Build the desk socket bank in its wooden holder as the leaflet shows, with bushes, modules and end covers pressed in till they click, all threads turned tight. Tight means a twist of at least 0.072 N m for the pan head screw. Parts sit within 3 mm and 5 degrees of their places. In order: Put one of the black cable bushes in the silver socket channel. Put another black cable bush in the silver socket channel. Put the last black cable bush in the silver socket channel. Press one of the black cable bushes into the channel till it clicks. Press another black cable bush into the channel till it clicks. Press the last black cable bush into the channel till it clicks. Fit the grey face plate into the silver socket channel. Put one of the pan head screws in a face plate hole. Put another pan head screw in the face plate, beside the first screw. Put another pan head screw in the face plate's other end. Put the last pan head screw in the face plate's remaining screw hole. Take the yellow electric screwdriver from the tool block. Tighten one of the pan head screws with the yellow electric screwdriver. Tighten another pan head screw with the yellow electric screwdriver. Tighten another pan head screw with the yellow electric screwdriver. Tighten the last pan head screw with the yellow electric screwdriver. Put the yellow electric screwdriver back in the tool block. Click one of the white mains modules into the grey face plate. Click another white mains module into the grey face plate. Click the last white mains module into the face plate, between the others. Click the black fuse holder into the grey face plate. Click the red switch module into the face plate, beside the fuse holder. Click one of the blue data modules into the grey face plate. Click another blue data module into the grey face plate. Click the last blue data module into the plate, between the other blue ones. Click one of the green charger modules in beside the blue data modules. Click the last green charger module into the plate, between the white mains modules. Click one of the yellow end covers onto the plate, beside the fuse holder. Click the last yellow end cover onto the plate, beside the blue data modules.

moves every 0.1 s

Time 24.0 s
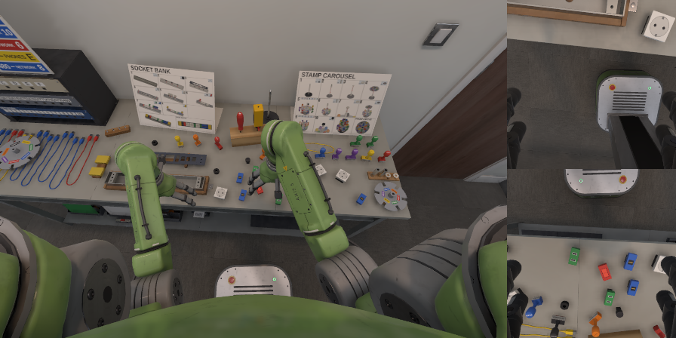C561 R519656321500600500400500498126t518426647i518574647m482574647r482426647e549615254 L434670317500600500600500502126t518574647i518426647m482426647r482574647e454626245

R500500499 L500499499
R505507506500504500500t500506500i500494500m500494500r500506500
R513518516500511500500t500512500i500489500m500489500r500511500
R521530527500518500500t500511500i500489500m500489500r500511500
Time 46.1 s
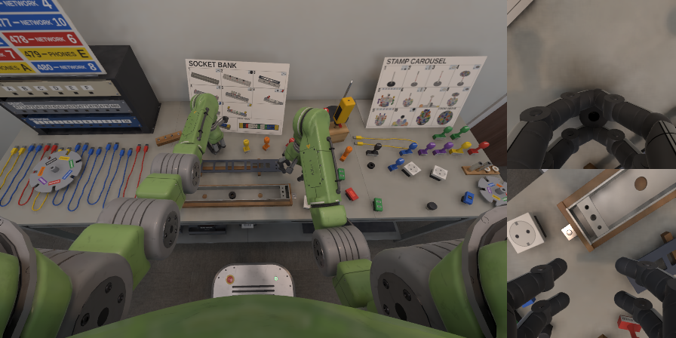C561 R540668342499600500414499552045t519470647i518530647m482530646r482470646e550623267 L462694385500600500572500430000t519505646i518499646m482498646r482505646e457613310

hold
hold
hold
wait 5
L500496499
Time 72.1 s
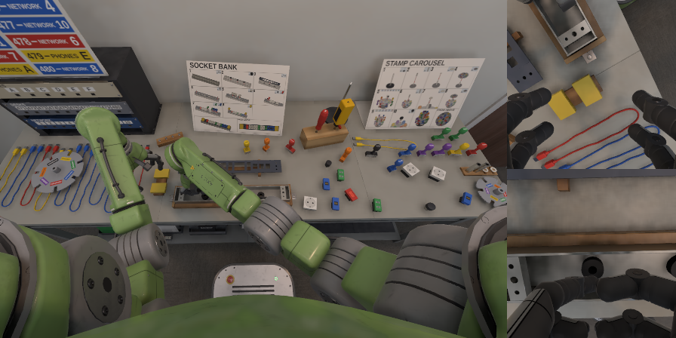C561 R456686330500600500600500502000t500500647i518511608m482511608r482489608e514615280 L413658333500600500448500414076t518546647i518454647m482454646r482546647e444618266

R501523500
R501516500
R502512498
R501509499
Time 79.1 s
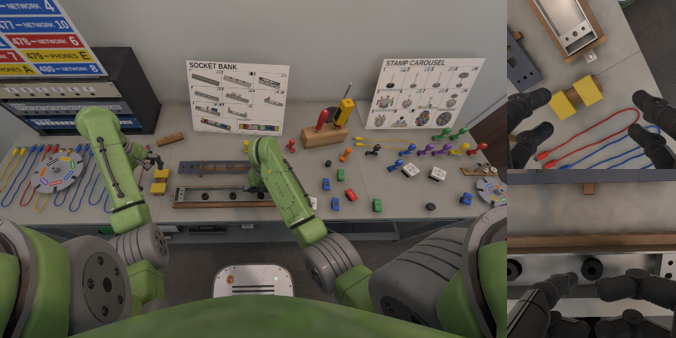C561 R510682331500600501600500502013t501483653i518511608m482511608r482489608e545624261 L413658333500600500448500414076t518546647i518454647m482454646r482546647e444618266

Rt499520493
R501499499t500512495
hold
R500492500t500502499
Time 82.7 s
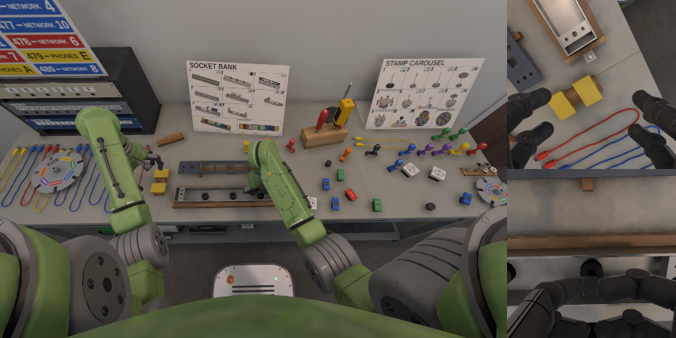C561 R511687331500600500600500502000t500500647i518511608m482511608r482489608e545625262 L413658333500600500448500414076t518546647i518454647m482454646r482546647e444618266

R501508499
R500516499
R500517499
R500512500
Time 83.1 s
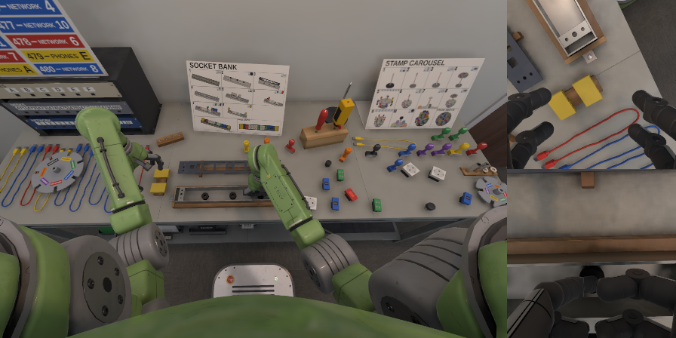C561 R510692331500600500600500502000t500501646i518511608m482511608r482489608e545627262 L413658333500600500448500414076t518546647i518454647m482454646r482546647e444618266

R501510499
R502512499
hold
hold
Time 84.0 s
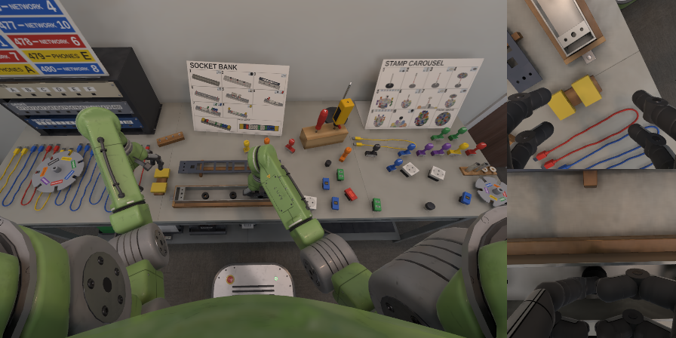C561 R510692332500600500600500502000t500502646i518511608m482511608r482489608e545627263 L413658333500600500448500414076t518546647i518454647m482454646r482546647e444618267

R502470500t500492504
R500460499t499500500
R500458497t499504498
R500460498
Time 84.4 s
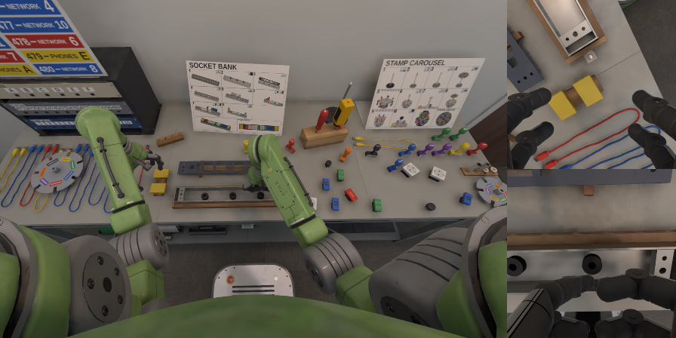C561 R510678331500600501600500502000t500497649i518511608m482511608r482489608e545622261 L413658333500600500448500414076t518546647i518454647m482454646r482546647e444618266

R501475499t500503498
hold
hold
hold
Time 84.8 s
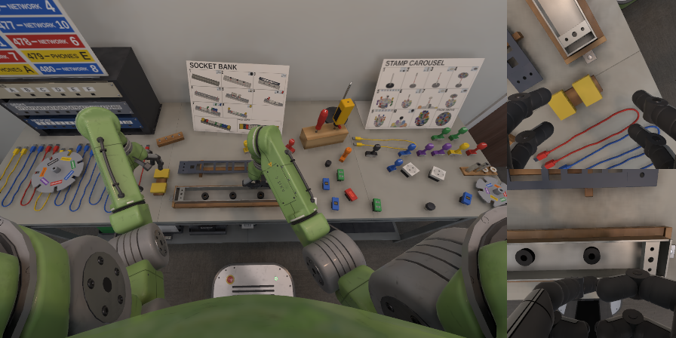C561 R510672331500600500600500502000t500500647i518511608m482511608r482489608e545620262 L413658333500600500448500414076t518546647i518454647m482454646r482546647e444618266

hold
R500499498
hold
R500499498
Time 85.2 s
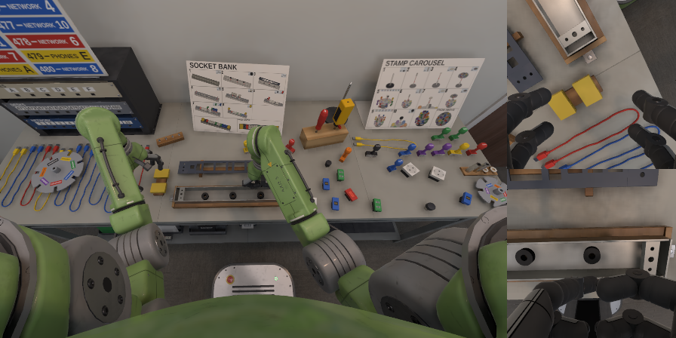C561 R510672331500600500600500502000t500500647i518511608m482511608r482489608e545620262 L413658333500600500448500414076t518546647i518454647m482454646r482546647e444618266

hold
hold
hold
Rt501496502i500501504m500501504r500499504
Rt504480506i500509521m500510521r500490521
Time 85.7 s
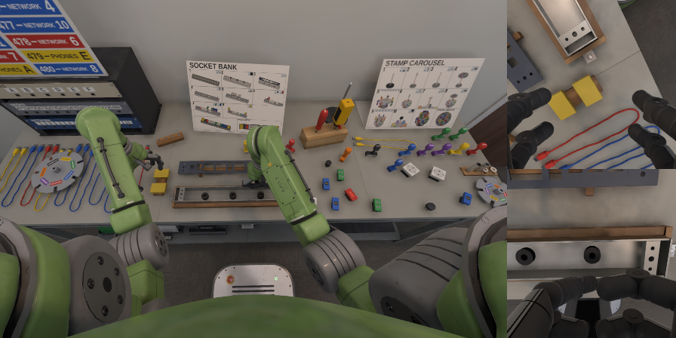C561 R510672331500600500600500502000t501497648i518512611m482512611r482489611e545620262 L413658333500600500448500414076t518546647i518454647m482454646r482546647e444618266

Rt509456507i500533537m500534537r500466537
Rt513445501i500549532m500550532r500450532
Rt513450494i500551515m500551515r500449515
hold
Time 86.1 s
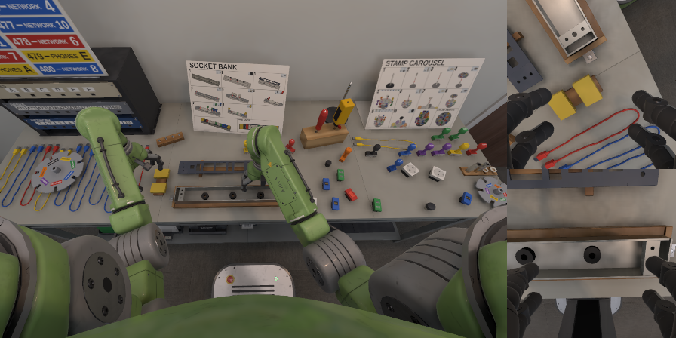C561 R510672331500600500600500502115t515435650i518566648m482566648r482434648e545620262 L413658333500600500448500414076t518546647i518454647m482454646r482546647e444618266

Rt505485495m500514498
Rr500496499
hold
R494499505500507500500t500506500i500494500m500495500r500505500
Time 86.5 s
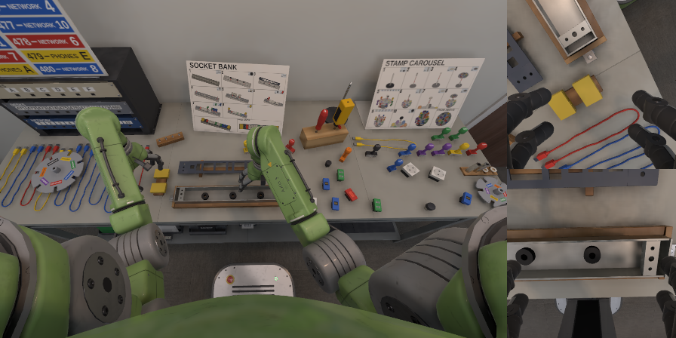C561 R510672331500600500600500501126t518426646i518573647m482573647r482427647e545620262 L413658333500600500448500414076t518546647i518454647m482454646r482546647e444618266

R483498516500520500500t500512500i500489500m500489500r500511500
R474497526500531500500t500512500i500489500m500488500r500512500
R469497531500536500500t500509500i500489500m500489500r500511500
R468498532501538501500t500506500i500489500m500489500r500511500
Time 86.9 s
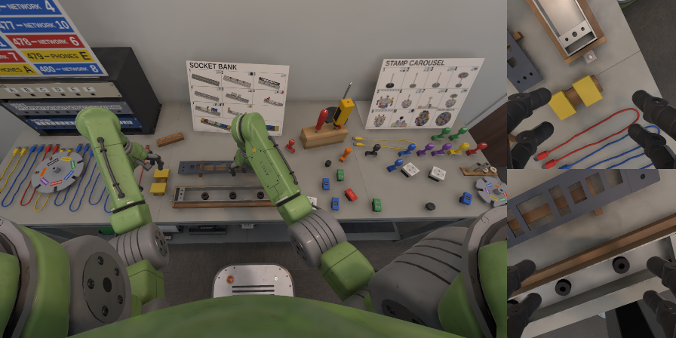C561 R499671342501600499591499458101t518441647i518558647m482559647r482442647e537619274 L413658333500600500448500414076t518546647i518454647m482454646r482546647e444618266

R468499532501539501500t500505500i500489500m500489500r500511500
R468501530501539501500t500505500i500490500m500489500r500510500
R469505530501538500500t500506500i500496500m500496500r500504500e476485532 Le500501501
R472514527501538501500t500508500i500496500m500496500r500504500
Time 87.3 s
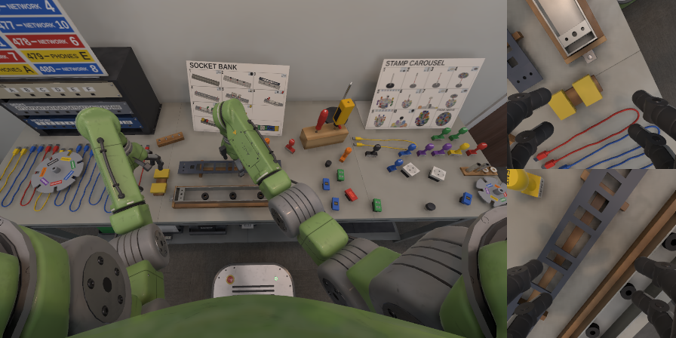C561 R486673355501600499555499416084t518448647i518548647m482548647r482452647e527616288 L413658333500600500448500414076t518546647i518454647m482454646r482546647e444618266

R476525524501538501500t500501500i500494500m500494500r500506500
R483533517501537501500t500514499i500472496m500472496r500528496
R489534511502534501500t500501500i500500499m500500499r500500499
R495527505502525501500t500501500i500507500m500508500r500493500
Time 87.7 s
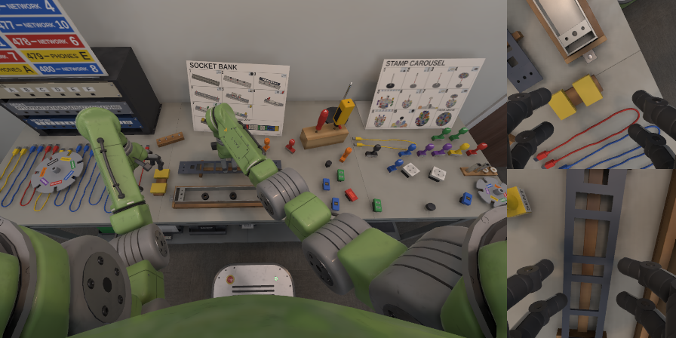C561 R479686361501600499508499400065t518456647i518536646m482536646r482464646e521614297 L414658332500600500448500414076t518546647i518454647m482454646r482546647e444618265

R499514501502513501500m500514501
Ri500506500
Rr500498500
R501499499i500501500
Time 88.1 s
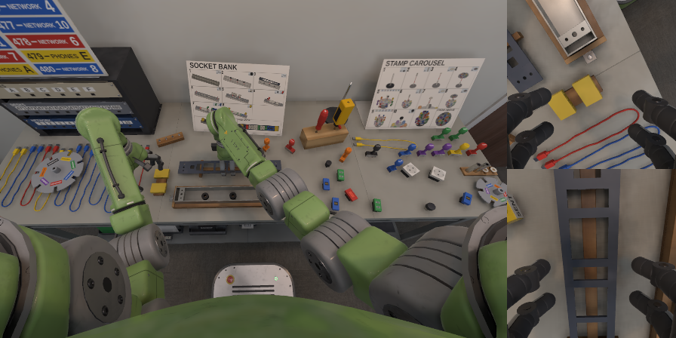C561 R479688362500600500501500400076t518454647i518546646m482546647r482455646e520615297 L413658333500600500448500414076t518546647i518454647m482454646r482546647e444618266

hold
hold
R502500500
R502500500
hold
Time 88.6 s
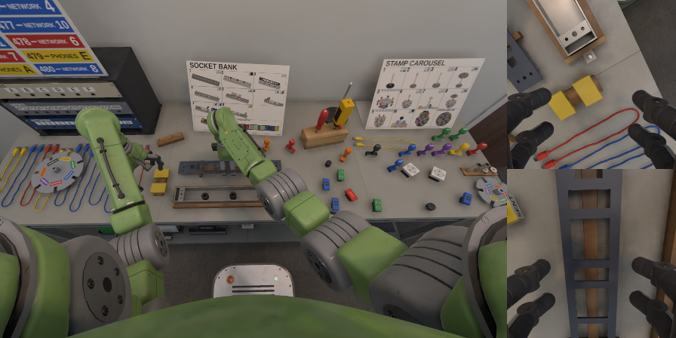C561 R479689362500600500502500400076t518454647i518546646m482546646r482455646e520615297 L413658333500600500448500414076t518546647i518454647m482454646r482546647e444618265

hold
R500505499
R499512499
R500514499
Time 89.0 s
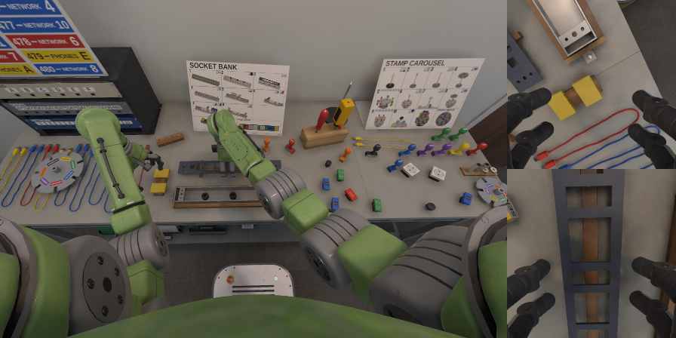C561 R479692362500600500502500400076t518454647i518546646m482546646r482455646e520615298 L413658333500600500448500414076t518546647i518454647m482454646r482546647e444618266

R501512499
R501506499
hold
R501499499
hold
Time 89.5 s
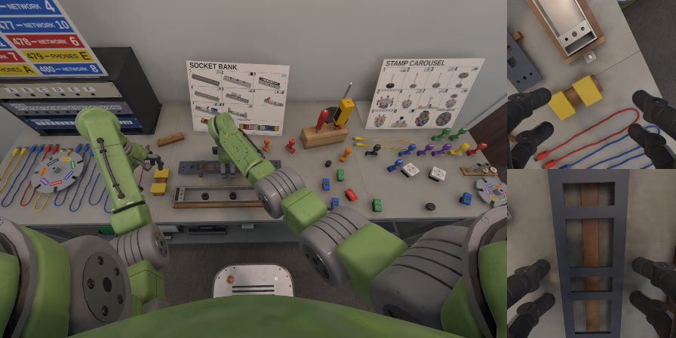C561 R479694362500600500501500400076t518454647i518546646m482546646r482455646e519615298 L413658333500600500448500414076t518546647i518454647m482454646r482546647e444618266

Rt500502500i500497500m500497500r500503500
Rt500505500i500495500m500495500r500505500
Ri500495500m500495500r500505500
Rt500504500i500495500m500495500r500505500
Rt500505500i500495500m500495500r500505500
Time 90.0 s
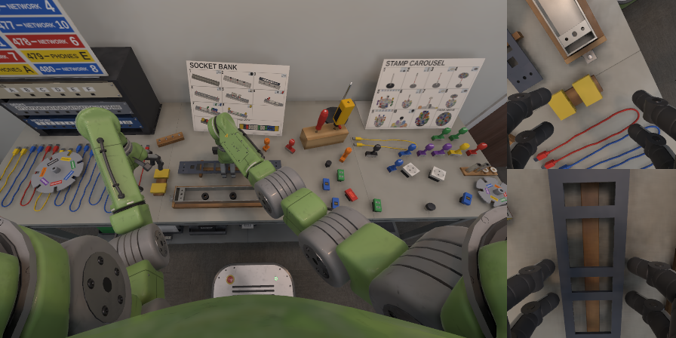C561 R479694362500600500502500400066t518459647i518541646m482541646r482460646e519615298 L413658333500600500448500414076t518546647i518454647m482454646r482546647e444618265

Rt500505500i500495500m500495500r500505500
Rt500505500i500495500m500495500r500505500
Rt500505500i500495500m500495500r500505500
Rt500502500i500498500m500498500r500502500
Rt500505499i500493499m500493499r500507499
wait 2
R501497499i500493499
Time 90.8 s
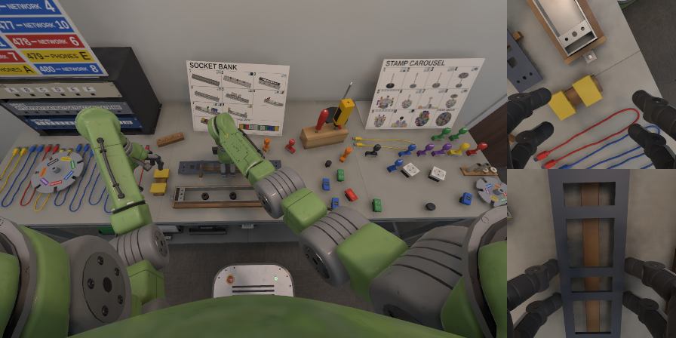C561 R479694362500600500502500400057t518464647i518537646m482536646r482464646e519615298 L413658333500600500448500414076t518546647i518454647m482454646r482546647e444618265

R502493499
R501480499
R501466498
R502453493
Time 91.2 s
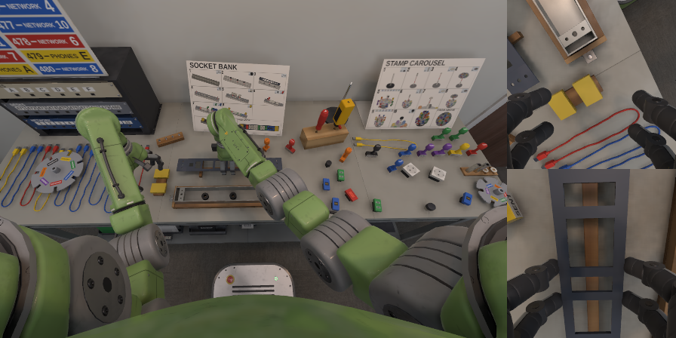C561 R479687362500600501502501400057t518464647i518536646m482536646r482464646e520615297 L413658332500600500448500414076t518546647i518454647m482454646r482546647e444618265

R503450483499500500500
R505461465
R507479450
R509495442
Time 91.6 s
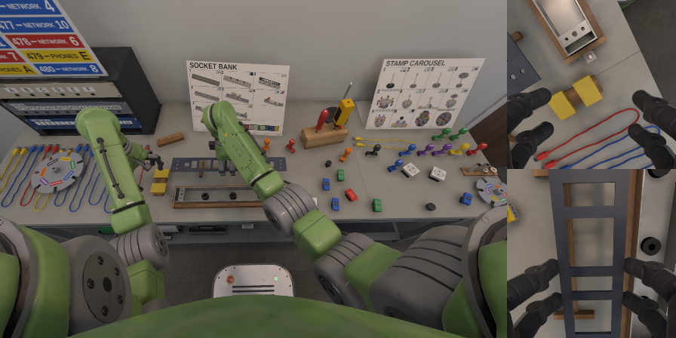C561 R481672350499600501501501400057t518464647i518536646m482536646r482464646e525618286 L413658332500600500448500414076t518546647i518454647m482454646r482546647e444618265

R509503443
R507511454
R505516467
R503515483
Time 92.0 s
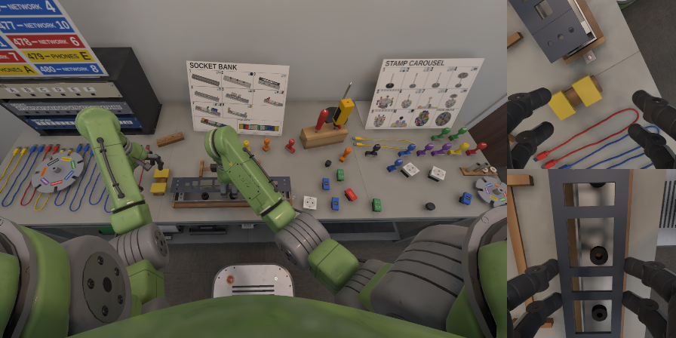C561 R483676332499600501502501400057t518464647i518536646m482536646r482464646e532625272 L413658333500600500448500414076t518546647i518454647m482454646r482546647e444618266

R501512494
R500508499
R501506499
hold
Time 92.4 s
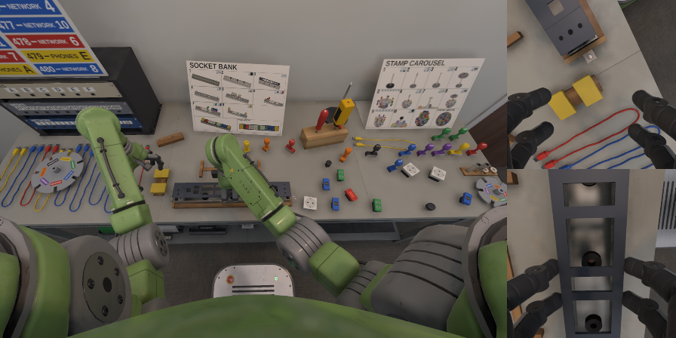C561 R483681330500600500502500400057t518464647i518536646m482536646r482464646e532627271 L413658333500600500448500414076t518546647i518454647m482454646r482546647e444618266

hold
hold
hold
R501506499500500499500
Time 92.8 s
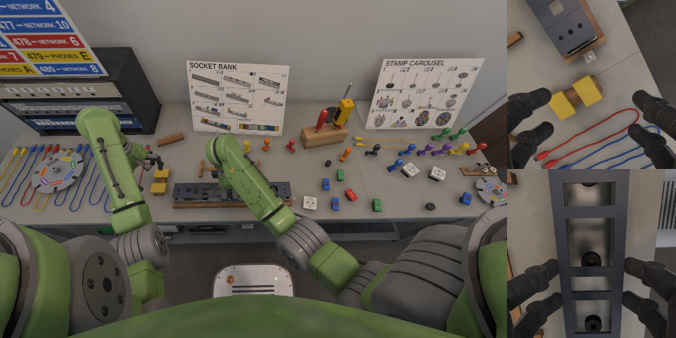C561 R483681330500600500502500400057t518464647i518536646m482536646r482464646e532627271 L413658333500600500448500414076t518546647i518454647m482454646r482546647e444618266

R501512500501499497500
R501513499
R501509499
R501508498
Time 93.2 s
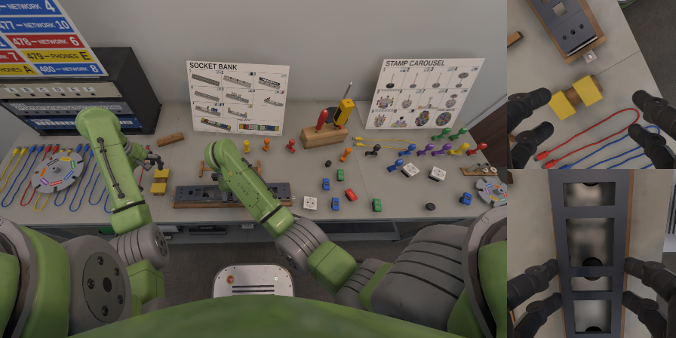C561 R484686330503600500502500400057t518464647i518536646m482536646r482464646e532628271 L413658333500600500448500414076t518546647i518454647m482454646r482546647e444618266

R501507499
R500504499
R499501499
R498499499
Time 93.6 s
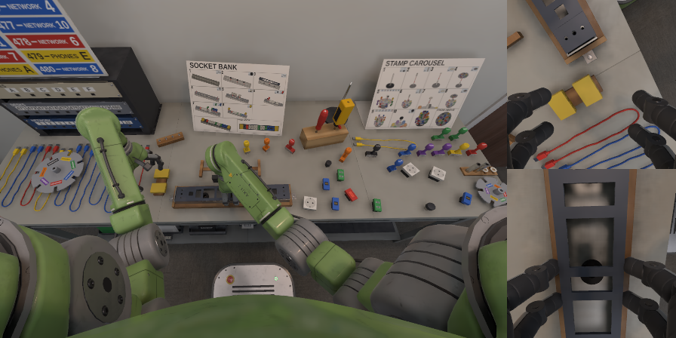C561 R483688330503600500502500400057t518464647i518536646m482536646r482464646e532629271 L413658333500600500448500414076t518546647i518454647m482454646r482546647e444618266

R498499499
R499500499500500501500
hold
R501501499500500502500
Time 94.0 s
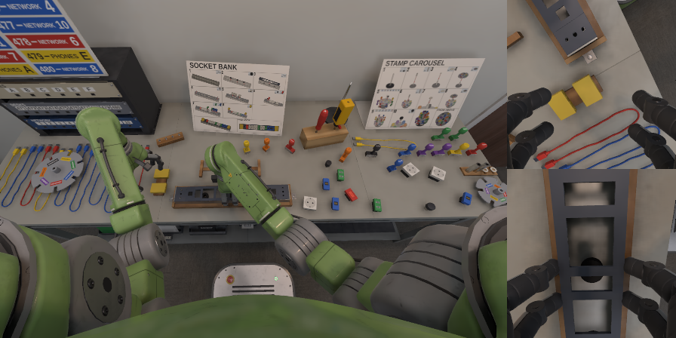C561 R482688330502600500502500400056t518464647i518536646m482536646r482464646e531629271 L413658333500600500448500414076t518546647i518454647m482454646r482546647e444618266

R501502499
R502502499
hold
hold
hold
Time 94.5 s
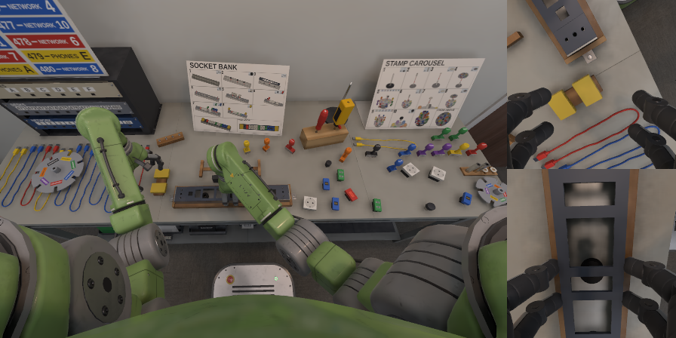C561 R483689330500600500502500400057t518464647i518537646m482536646r482464646e532629271 L413658333500600500448500414076t518546647i518454647m482454646r482546647e444618266

Rt500503499i500495499m500495499r500505499
Rt500501500i500498500m500498500r500502500
Rt500499500i500501500m500501500r500499500
Rt500499500i500501500m500502500r500499500
Rt500498500i500502500m500502500r500498500
Rt500498500i500503500m500503500r500498500
R501499500500500501500t500494500i500506500m500506500r500495500
Rt500494500r500494500
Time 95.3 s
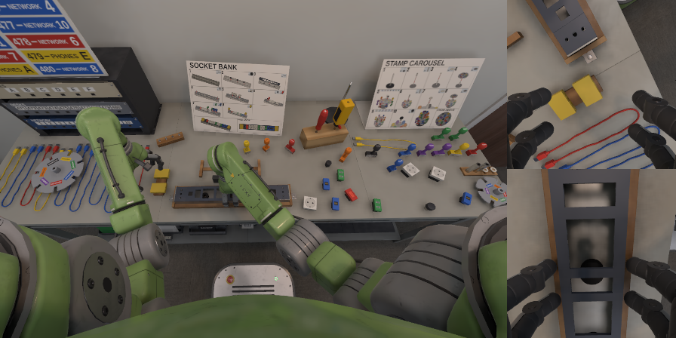C561 R483689330500600500502500400067t518459647i518542646m482542646r482459646e532629271 L413658333500600500448500414076t518546647i518454647m482454646r482546647e444618266

Rt500496500
R501500499
hold
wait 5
R501496499
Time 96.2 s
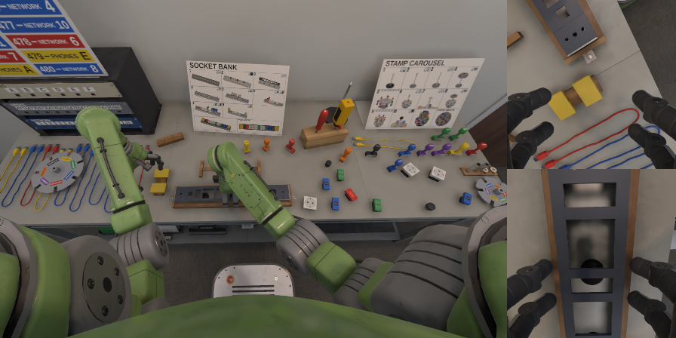C561 R483689330500600500502500400072t518456647i518544646m482544646r482456646e532629271 L413658333500600500448500414076t518546647i518454647m482454646r482546647e444618266

R501483499
R501468499
R501459499
R501460499
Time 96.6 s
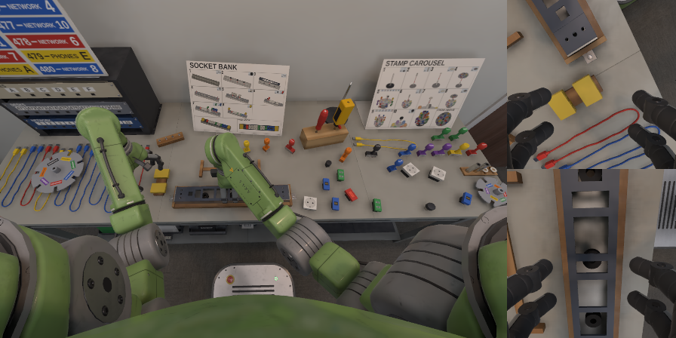C561 R483676330499600501502501400072t518456647i518544646m482544646r482456646e532626271 L413658333500600500448500414076t518546647i518454647m482454646r482546647e444618266

R501475499
R500491499
hold
hold
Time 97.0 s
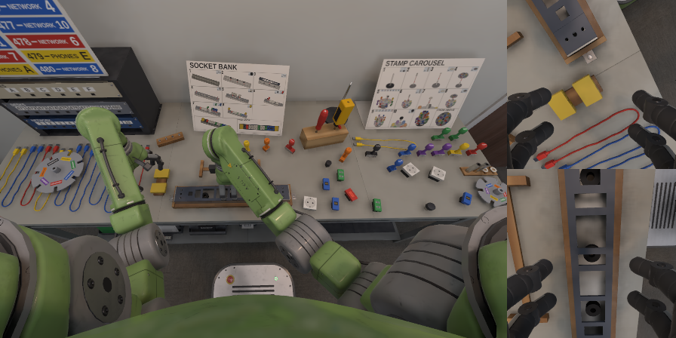C561 R483672330500600500502500400072t518456647i518544646m482544646r482456646e532624272 L413658333500600500448500414076t518546647i518454647m482454646r482546647e444618266

R501499499
Lt500505501i500496501m500496501r500505501
Lt500514502i500487502m500486502r500514502
Lt500519501i500478501m500478501r500522501
Lt500520499i500478499m500478499r500522499
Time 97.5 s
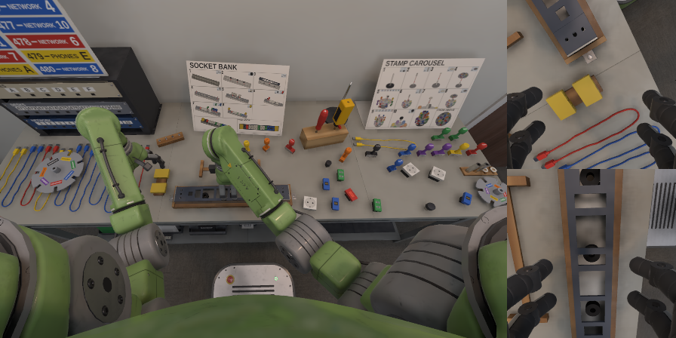C561 R483672330500600500502500400072t518456647i518544646m482544646r482456646e531624272 L413658333500600500448500414103t518560649i518441649m482441649r482560649e444618266

Lt500514498i500485498m500485498
hold
Lt500503499r500502499
hold
